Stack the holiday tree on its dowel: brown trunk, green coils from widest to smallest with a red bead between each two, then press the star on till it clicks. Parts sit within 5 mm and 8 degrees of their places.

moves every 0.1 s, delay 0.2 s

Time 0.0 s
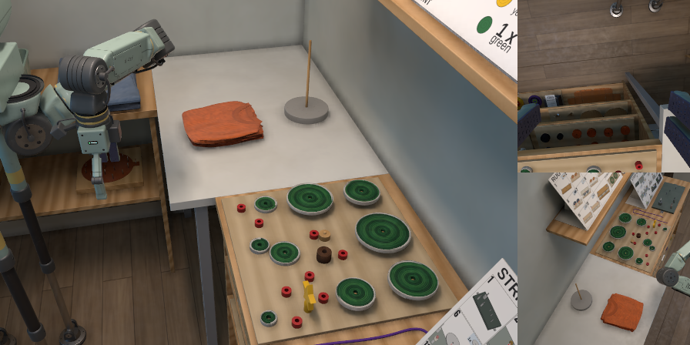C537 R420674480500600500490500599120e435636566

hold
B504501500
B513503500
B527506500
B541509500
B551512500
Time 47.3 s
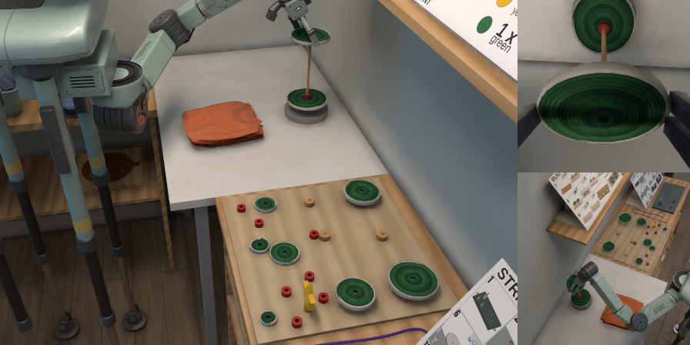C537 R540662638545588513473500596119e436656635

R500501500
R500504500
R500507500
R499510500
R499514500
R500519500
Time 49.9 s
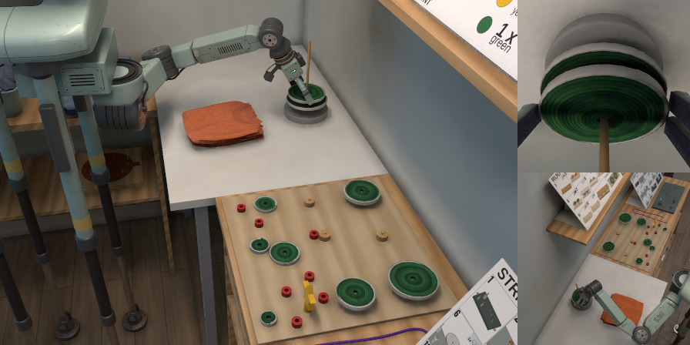C537 R538710637545588513473500596120e424684638

R477491470
R481491458e495500500
R483491449499500500460
R485494444499500500460
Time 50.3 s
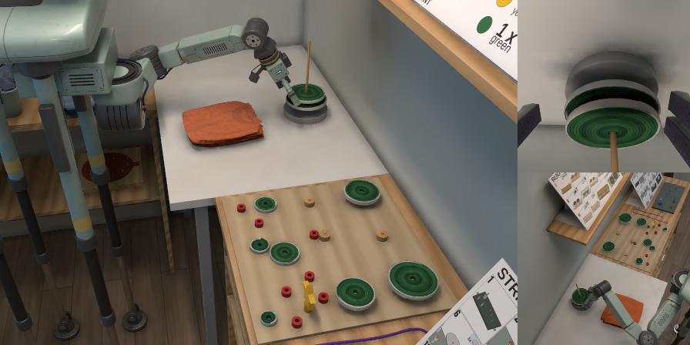C537 R526707629546588513473500596120e415684639

R486495444500500501460
R488495443500500501460
R488496442499500501460e526493499
R489497442499500500460
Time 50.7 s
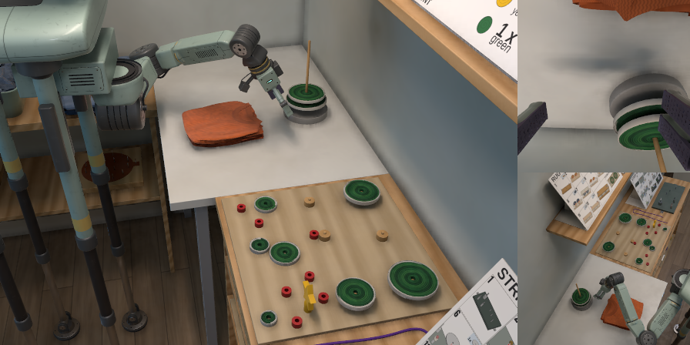C537 R520704608546588513473500596107e417682639

R490498442499500500460
R490498443500500501460e537474496
R490498442500500501465e541464492
R490499442e546466487
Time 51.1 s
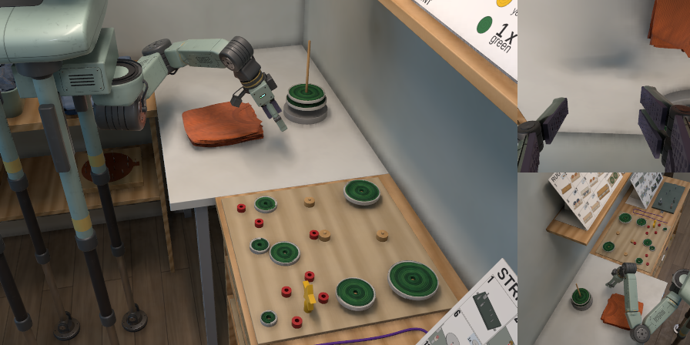C537 R515702584546588513472500596071e429678638

R491500442499500500500e547463482
R490502441e550461475
R490502442499499500500e554467468
R491502442
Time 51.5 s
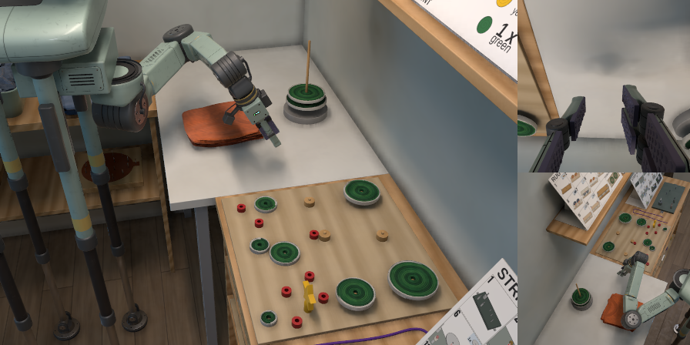C537 R510702560545588514472500596036e447664633

R492503443
R492505444
R491507444
R491510443
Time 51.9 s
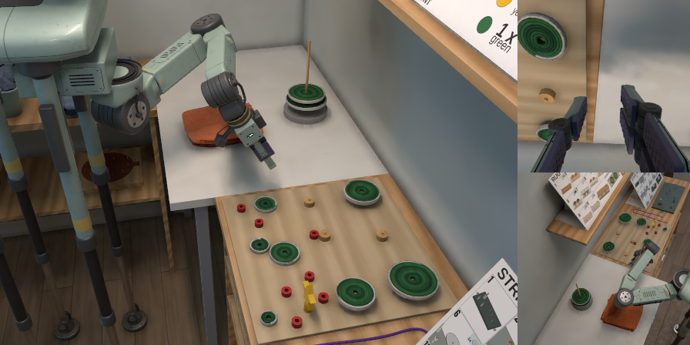C537 R506703536545588514471500596036e470651617

R492511446500500500500e540497440
R493513452
R495514461
R497511474
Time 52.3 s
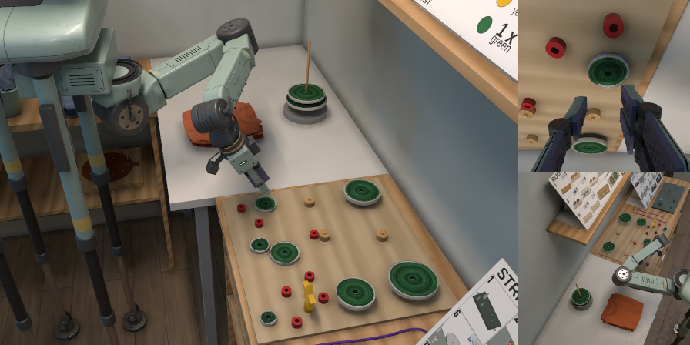C537 R503707513545588514470500596036e489647593

R498509484
R499505492
hold
R500500500
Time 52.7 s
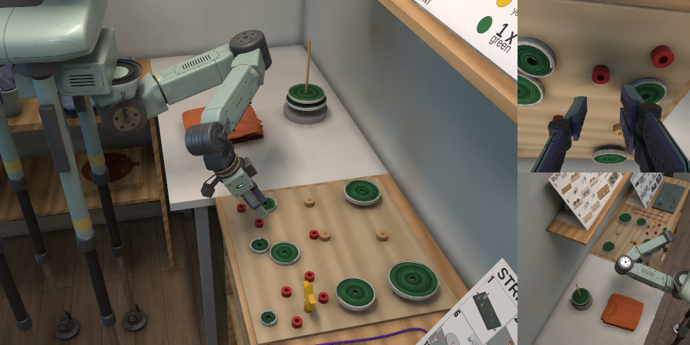C537 R501712500545588514470500596036e497648578

hold
hold
hold
R499507500
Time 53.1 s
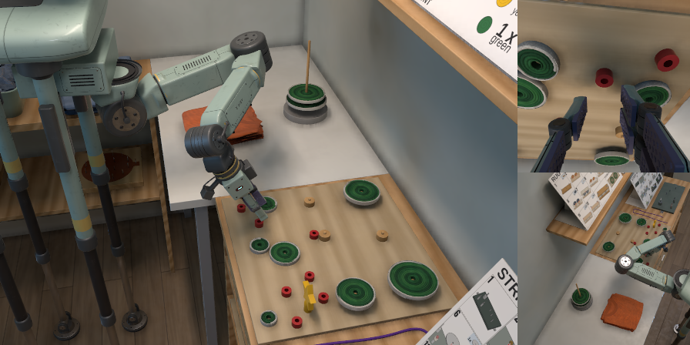C537 R501712500545588514471500596036e497648578

R499514500
R500517500
R500514500
R500509500
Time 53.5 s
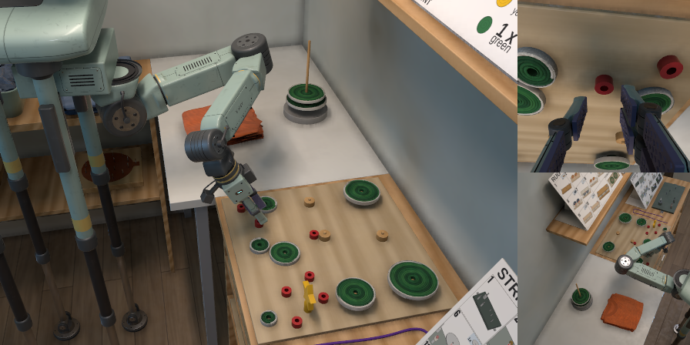C537 R501715500545588514471500596036e497649578

R499506500
R500503500
hold
hold
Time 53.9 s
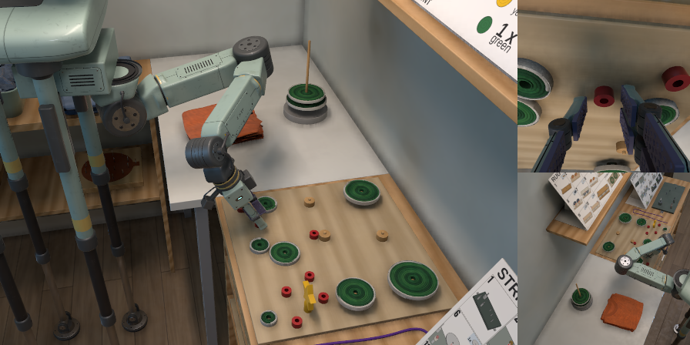C537 R501720500545588514471500596036e498651577

R500500500500500501477
hold
hold
hold
hold
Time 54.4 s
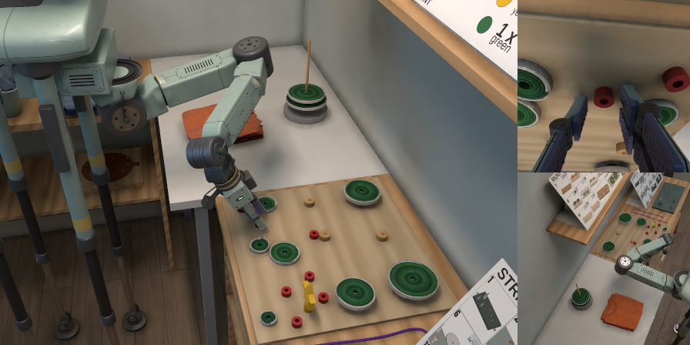C537 R501720500544588514471500596032e498652577

hold
hold
hold
R500500500500500500490
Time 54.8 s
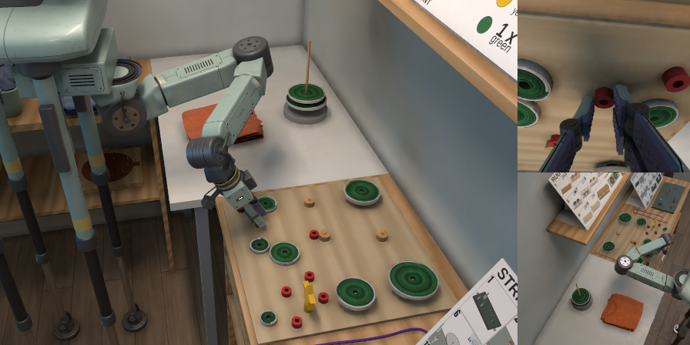C537 R501720500544588514471500596020e498652577

hold
hold
hold
hold
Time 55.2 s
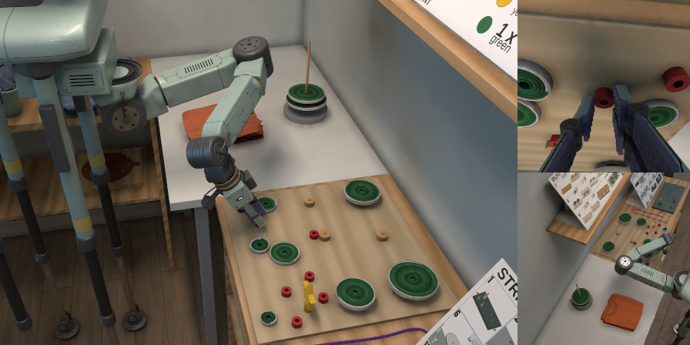C537 R501720500544588514471500596020e498652577

R500494500
R500487501
R502479507
R504473516e490492521
R507469530
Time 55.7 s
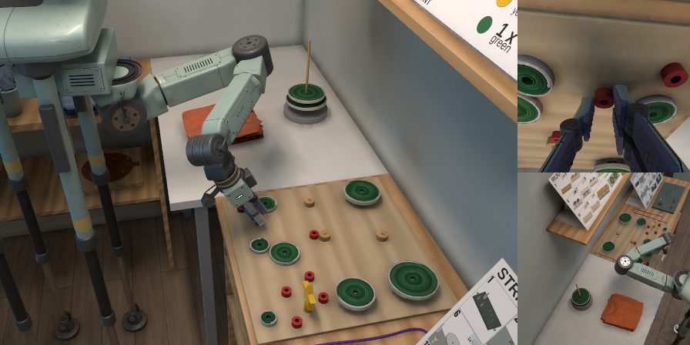C537 R501718500545588514471500596020e497650578

R510468540
R512469547
R512470549
R512472550
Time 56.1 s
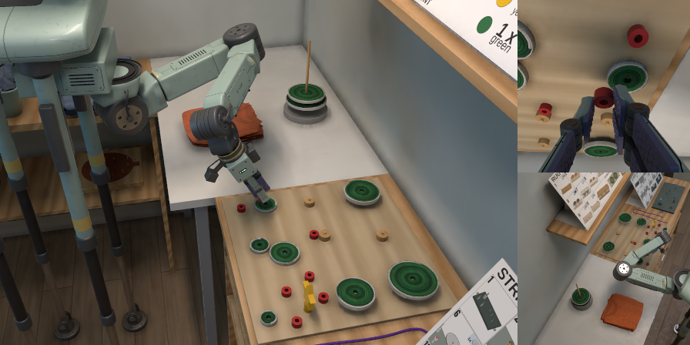C537 R504705511545589513471500596020e490647592

R512474550e452491546
R513475549e450490541
R513475550501501499500e453500536
R513477550
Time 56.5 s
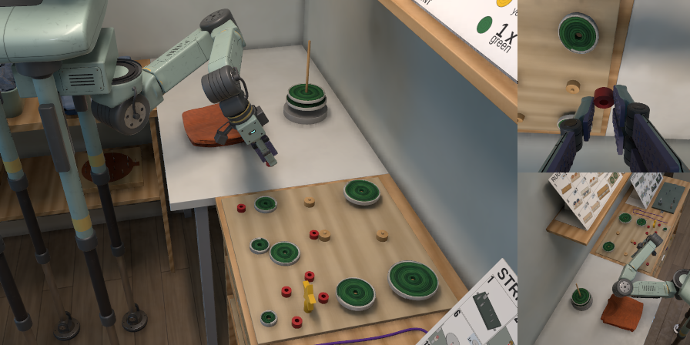C537 R508694529544589513471500596020e473645613

R513478551500500500500
R513477551
R513478550e458495516
R514478552501500500500e459493513
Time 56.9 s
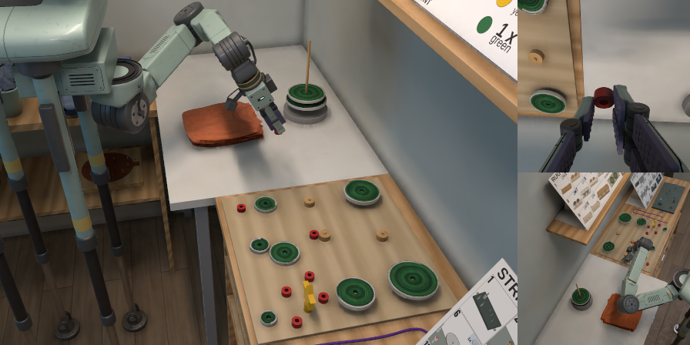C537 R513684550545588513472500596020e454647627

R513478553
R514478552500501499500
R514479552
R514480551
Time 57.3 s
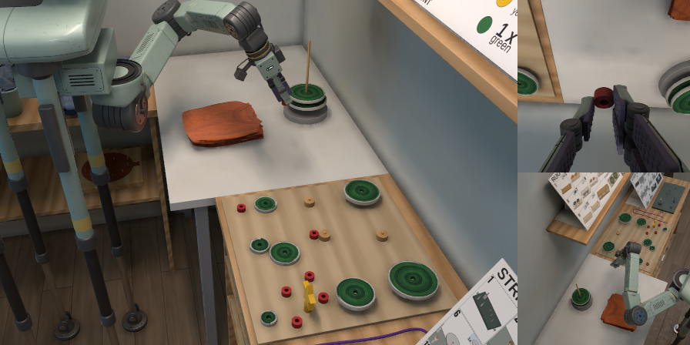C537 R519674574544589513472500596020e438647633

R514480551
R515481552501500500500
R515481553
R515482553
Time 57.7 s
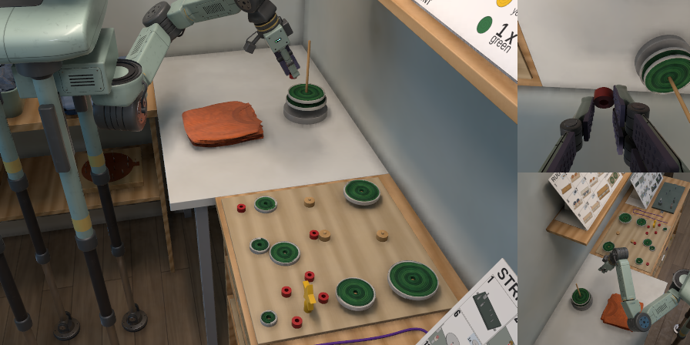C537 R525666593545589512473501596020e431650635

R515483552
R515485550
R515487544501500499500
R514490537
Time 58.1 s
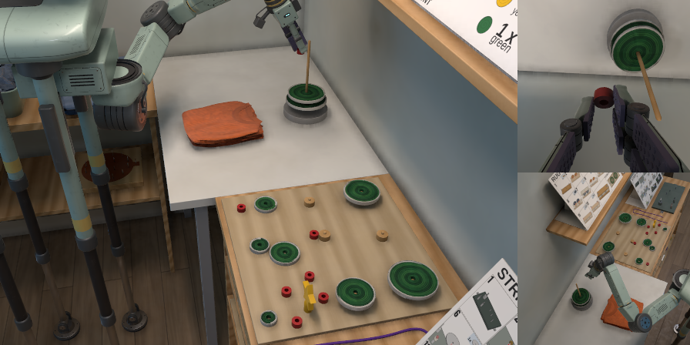C537 R532657618545589512474501596020e431649635

R512494529
R509497521
R506498513
R503499506
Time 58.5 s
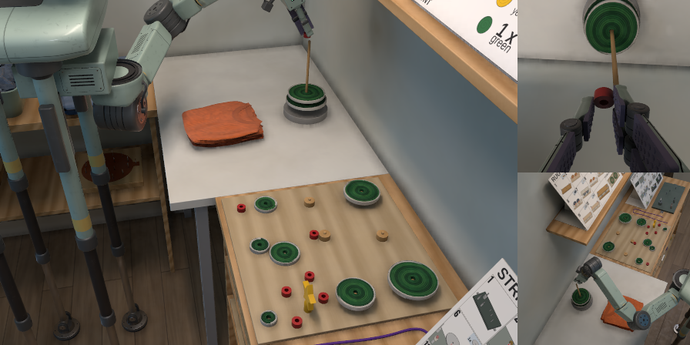C537 R537653634545589512474501597020e434647634

hold
hold
hold
R500509499
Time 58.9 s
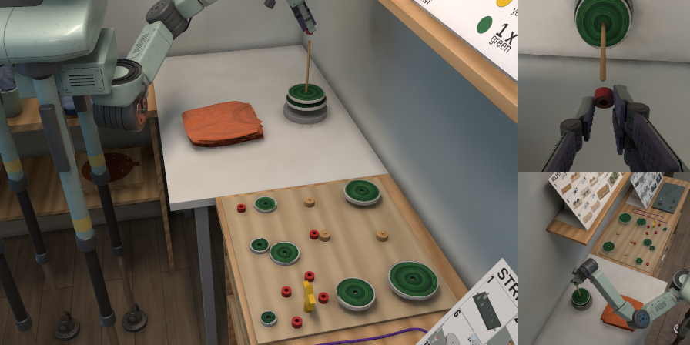C537 R539653638545588512474500596020e435647634

R501517498
R501518499
R500513500
R499513500
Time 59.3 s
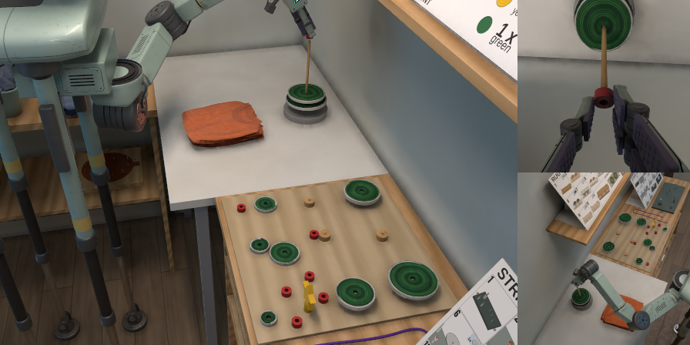C537 R539657637545588512474500596020e434649634

R500518500
R500525500
R500531500e496521505
R500539500
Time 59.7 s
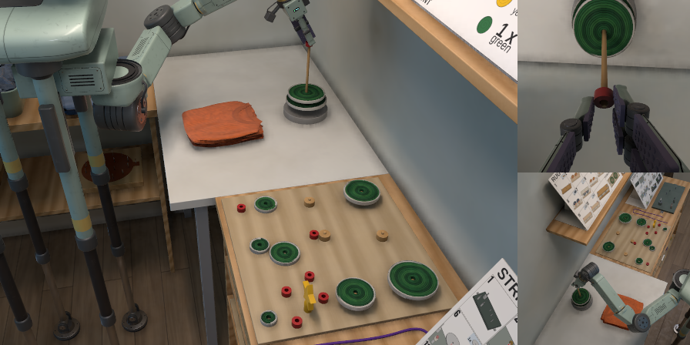C537 R539664637545588512474500596020e433653636

R500546500
R500550500
R500548500
R500543500
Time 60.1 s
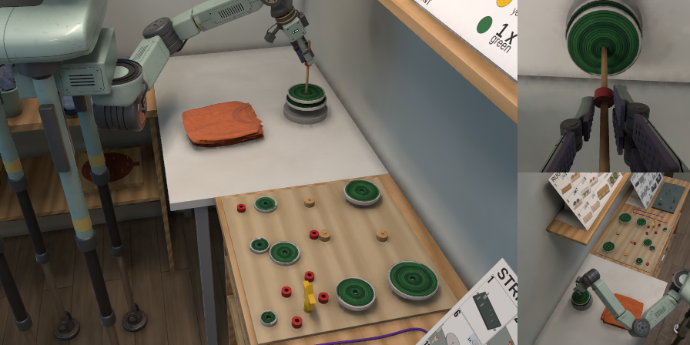C537 R539681637545588512474500596020e430662638

R500536500
R500526500
R499517500
R499510500
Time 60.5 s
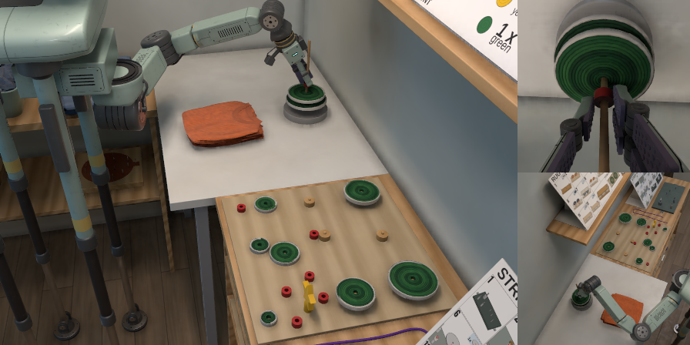C537 R539696637545588512474500596020e426672639

R500505500500500500514
hold
R500501500
hold
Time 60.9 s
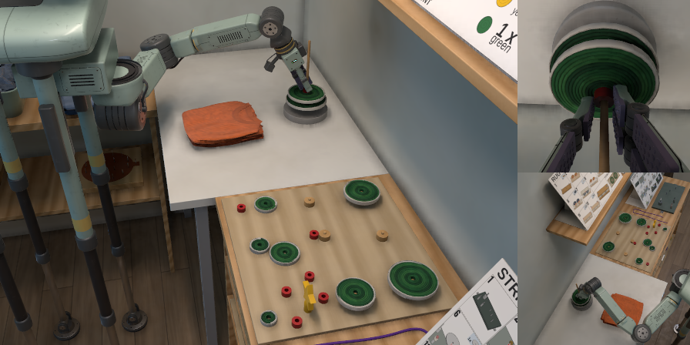C537 R539701637545588512474500596020e426675639

hold
hold
hold
hold
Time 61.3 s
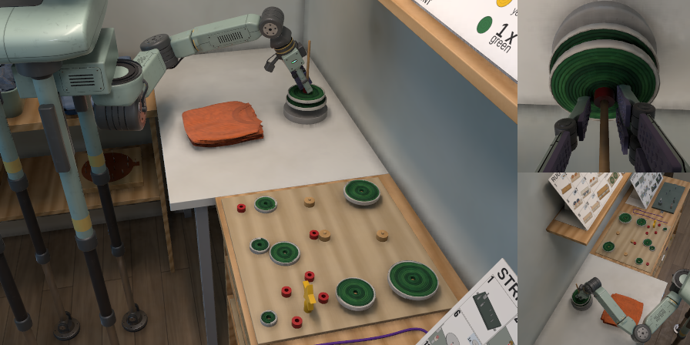C537 R539702637545588512474500596032e426675639

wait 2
R494497498e498504500
R487493496e490502501
R479489495
R476487491500500500540
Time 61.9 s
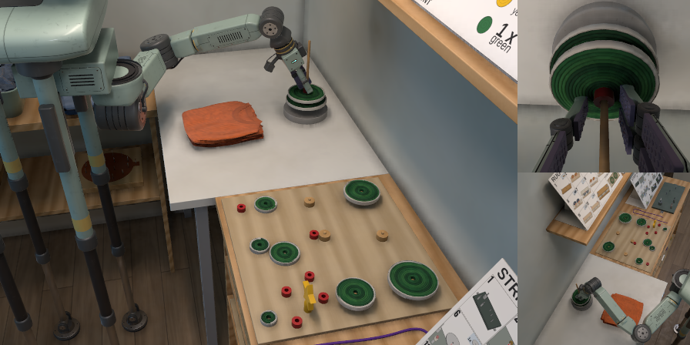C537 R538701637545588512474500596034e425676639

R482488480500500500540
R492490467500500500540
R502494456500501501540
R508496448500502501540
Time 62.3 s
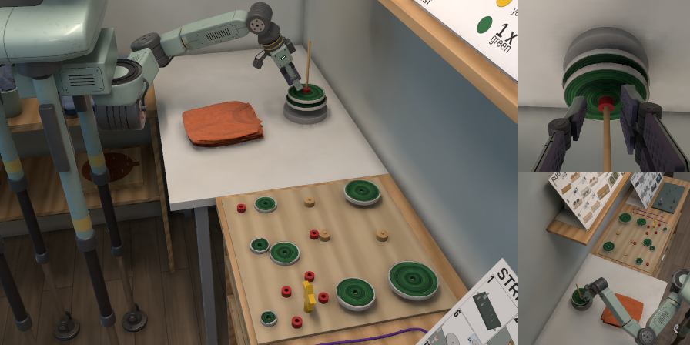C537 R530696633546588513474500596040e418674640

R512497446499503501540e529493497
R514498446499503500540e534496495
R515498446500503500540
R515499446500504500538
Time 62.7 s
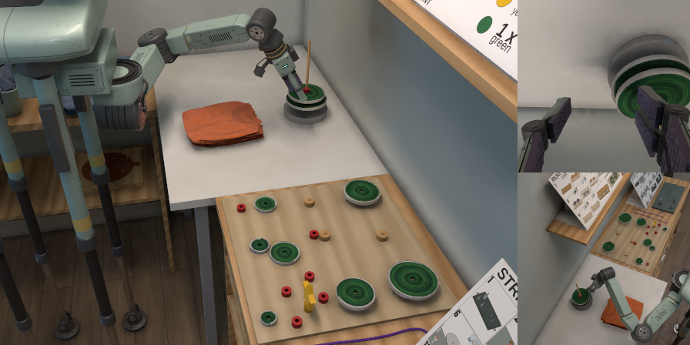C537 R532694612545588512476500597074e426671639

R515500446500504500500
R516500446499504500500
R516500446499505500500
R516501447500505500500e540494482
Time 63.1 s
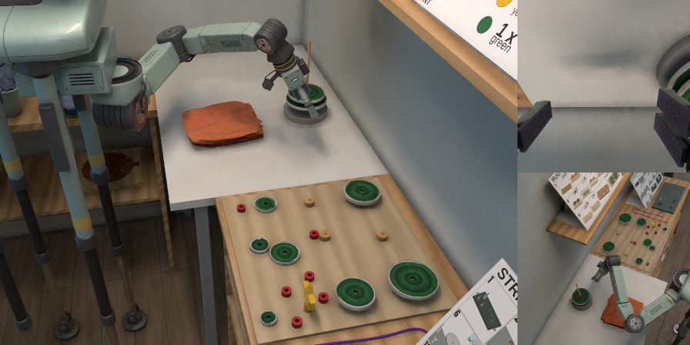C537 R537694592546588510480499598104e441667636

R517501447500505500500e541495479
R517501445500505500500e542496476
R517501446499504499500
R517502446499505499500
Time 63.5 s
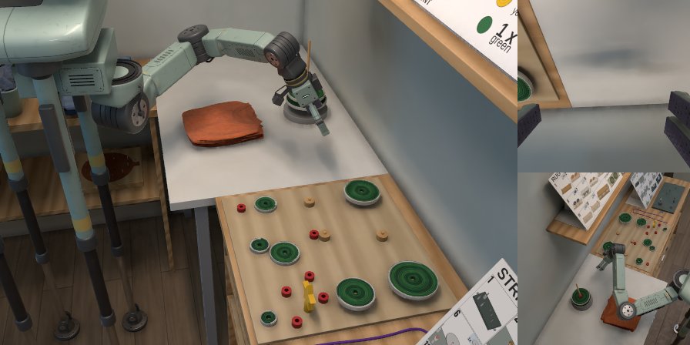C537 R545694567546589507487499599120e458664628

R518503448500505500500
R518503447500505500500
R517503446500505499500
R517503446500505499500e532501463
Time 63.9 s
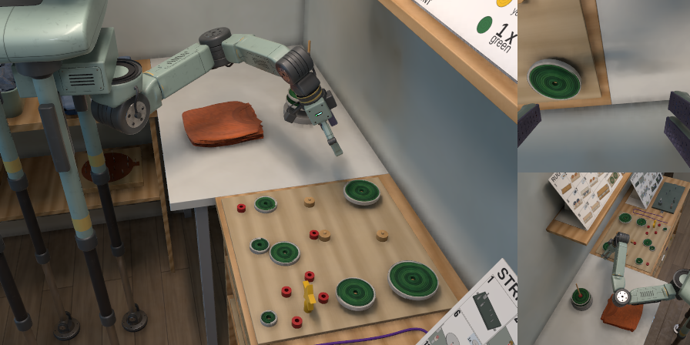C537 R552695545546589503493500600120e475661616

R518504447499505499500
R518505448499504500500
R518505447500504499500
R518505447500504499500
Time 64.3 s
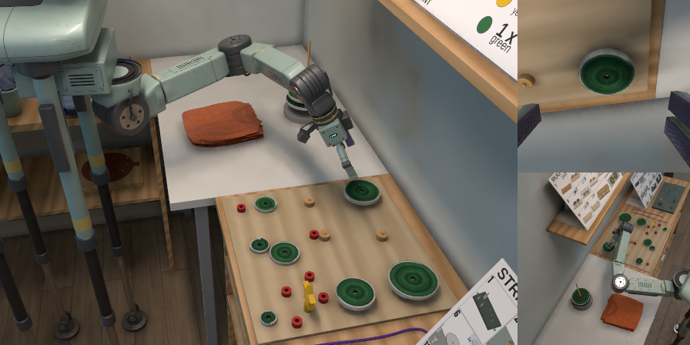C537 R559697522547589500500500600120e488660600

R518506448500505499500
R518507448499504500500
R519508447499504500500e515506453
R518509449500504499500e513508451
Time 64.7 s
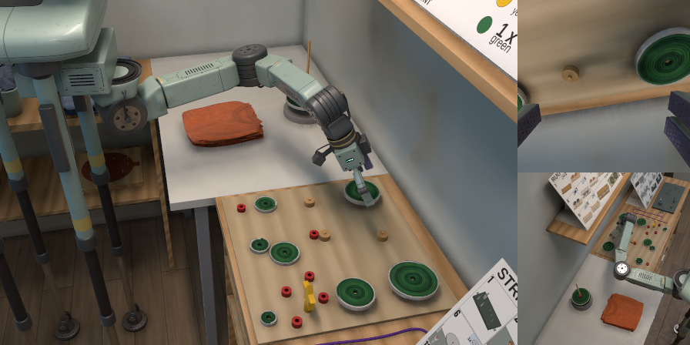C537 R567699500546589498506499600120e498659581

R518511449500503499500
R518512449499503499500
R519514448
R518516451
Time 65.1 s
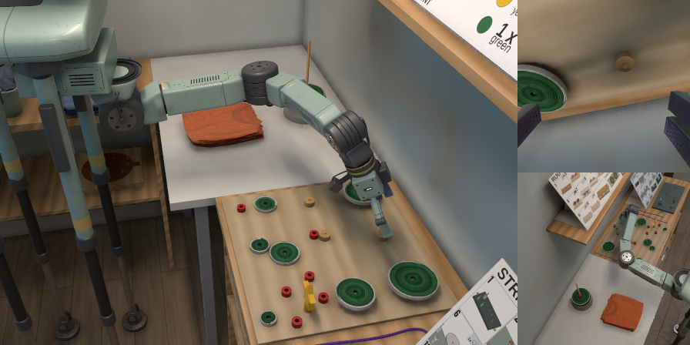C537 R573702481546589496511499599120e504661560

R515516459500501499500
R513516467
R510513477
R506510485
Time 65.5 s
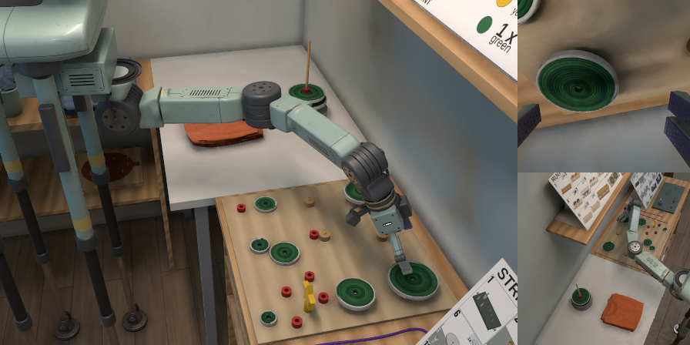C537 R581709458546589494513500599120e504664537

R504506494
hold
hold
hold
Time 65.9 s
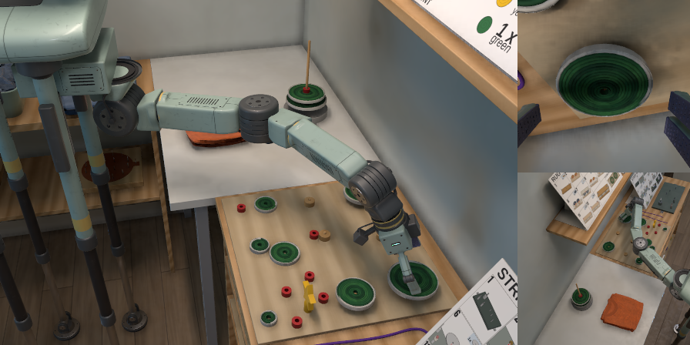C537 R584713450546589494514500599120e502666526

hold
R500500500
R500504500
R500511500
R500516500
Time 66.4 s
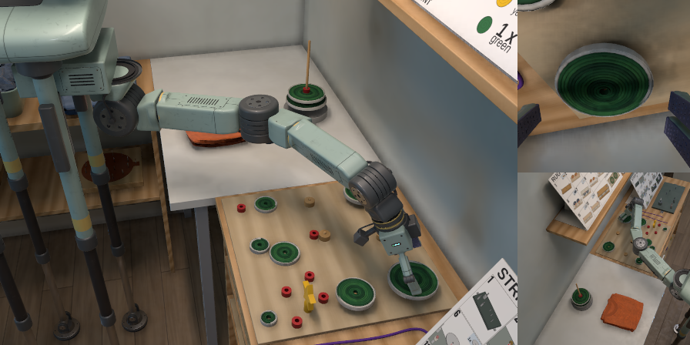C537 R584713451546588494514500599120e502666527

R500515500
R500511500
R500508500
R500505500
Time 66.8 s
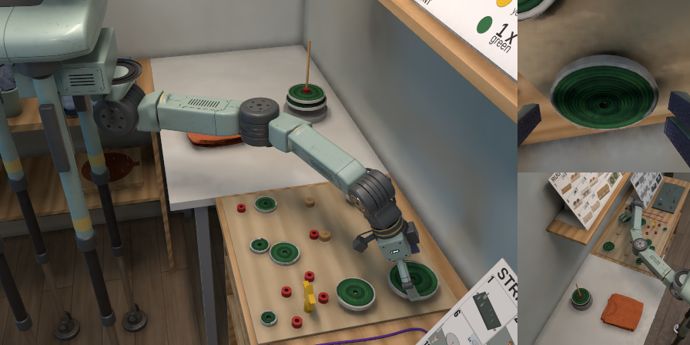C537 R584719451546588494514500599120e502668527

hold
hold
R500499500500500500476
hold
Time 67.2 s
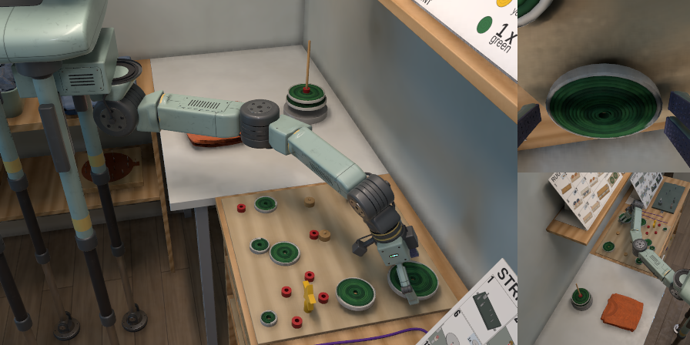C537 R584721451546588494513500599120e502670527

hold
hold
hold
hold
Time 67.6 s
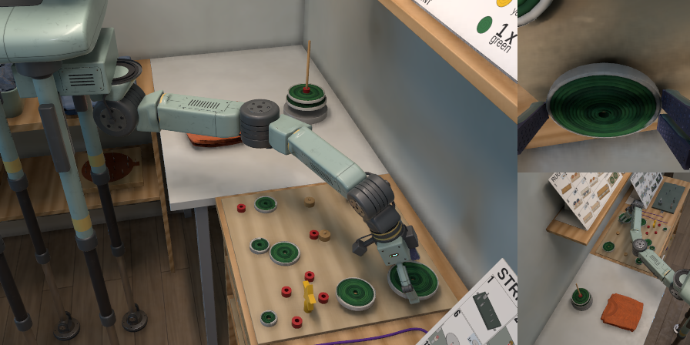C537 R584721451546588494513500599110e502669527

hold
hold
hold
R500501500
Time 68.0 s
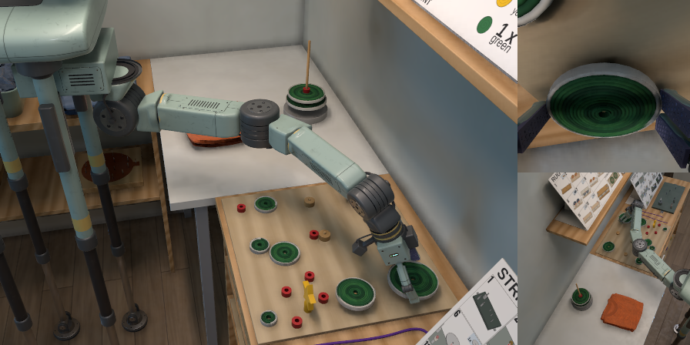C537 R584721451546588494514500599106e502669527

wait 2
R500493500
R499484501
R499473503
R497467507
R494460518500499500500
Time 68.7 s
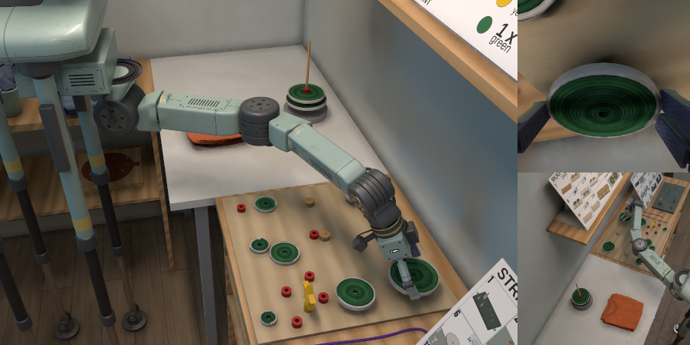C537 R584716451546588494514500599106e502668528

R491458529e503482535
R489460539500498500500e504484541
R487464544500497501500
R485469548500497501500
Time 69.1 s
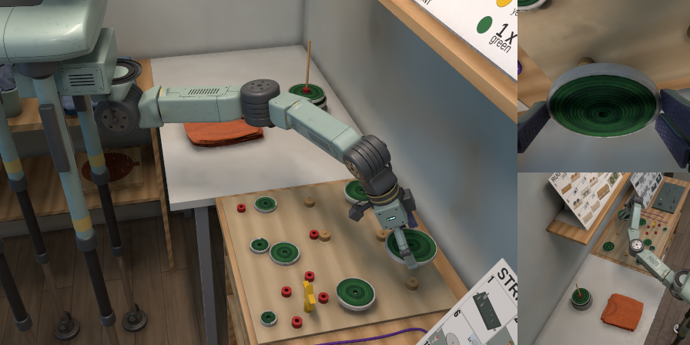C537 R581700460547588494513500599106e503660536

R484472550500497501500
R485476551501496501500
R485477552501495501500
R484479554501495501500e488491546
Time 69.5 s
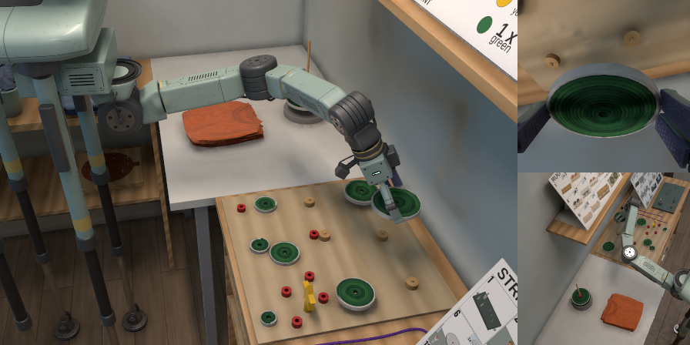C537 R575687479547588496508501600106e503654557

R483480554500495501500e486495546
R484483555500495501500
R484484554500495501500
R484485554500495501500
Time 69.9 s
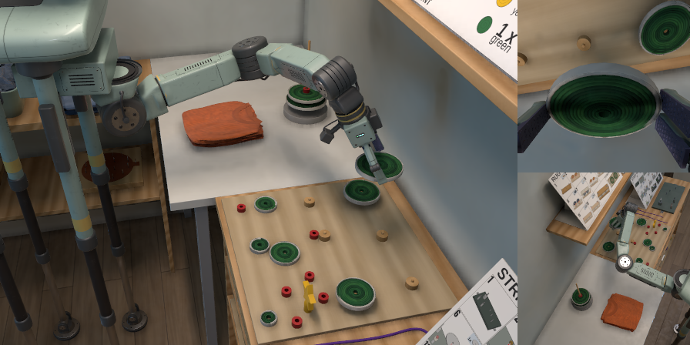C537 R568678502548588499501500600106e498650576

R484486555500495501500
R485486556501495501500e476499539
R484487556501494501500e475501537
R484488555500494500500
